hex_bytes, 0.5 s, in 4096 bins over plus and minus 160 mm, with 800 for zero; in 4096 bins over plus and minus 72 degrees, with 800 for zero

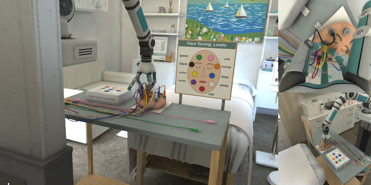R 44 326 1345, 0 100 0, 86 0 -50, 22, tips 0 -19 146, 113 -37 129, 11 16 147, -11 15 146, -112 -37 129. Base. Camera 430, 1 25 97, 100 -3 0

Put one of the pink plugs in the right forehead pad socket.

76CB475D1803806A15DCB800800800800800800800800800800800800800800800800800800
